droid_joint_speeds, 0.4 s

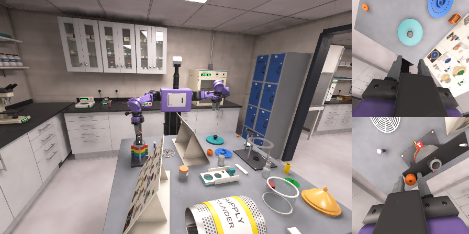R joints 81 44 115 61 -58 -126 -10, 625 -363 191, 2 5 -100, 94 -34 0, 36. L joints 116 66 87 108 -22 -136 124, 449 299 312, -1 0 -100, 50 -87 0, 44. Torso joints 821. Base. Camera 1646 -267 646, -93 16 -32, 16 99 4

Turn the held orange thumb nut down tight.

[0.02, -0.02, -0.03, -0.02, 0.00, -0.02, 0.01, 0.75, 0.00, 0.00, 0.00, 0.00, 0.00, 0.00, 0.00, 0.53, 0.000, 0.000, 0.000, 0.000]
